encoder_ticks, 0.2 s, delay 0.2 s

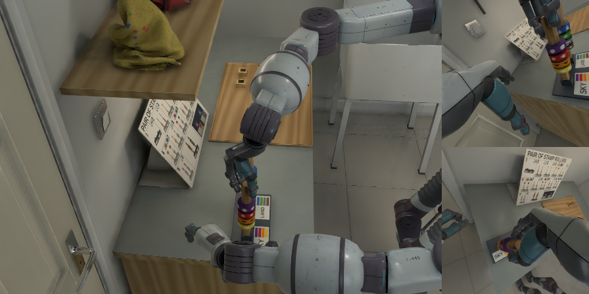R joints 103 -11 -92 64 74 -98 125, 682 320 241, -22 25 -94, 60 -72 -34, 37, tips 21 29 153, 34 86 155, 9 87 155. L joints 64 64 -55 74 119 -48 -61, 764 485 144, 17 -18 -97, -67 70 -25, 119, tips 22 14 152, 30 -130 154, 6 -130 154. Torso joints 527. Base. Camera 601 1229 1225, 12 -73 -67, -99 -12 -4
3216,1920,999,2775,2888,937,3468,37,21,29,153,34,86,155,9,87,155,2782,2777,1422,2889,3397,1501,1353,119,22,14,152,30,-130,154,6,-130,154,527,0,0,2048

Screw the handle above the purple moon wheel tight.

3231,1969,982,2830,2878,1120,2903,37,21,28,153,34,86,155,9,87,155,2783,2778,1423,2890,3397,1502,1354,119,22,14,152,30,-130,154,6,-130,154,527,0,0,2048
